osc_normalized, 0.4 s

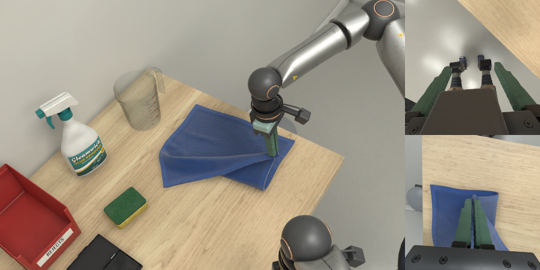R 345 -413 105, -11 2 -99, 65 76 -6, 4. L 409 -42 171, 0 0 -100, 0 -100 0, 80. Camera 542 201 963, -3 -63 -77, -98 16 -9

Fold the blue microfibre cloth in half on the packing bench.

[-0.223, -0.245, -0.131, 0.010, 0.077, 0.006, 0.86, 0.000, -0.001, 0.000, 0.000, 0.000, 0.000, -1.00]
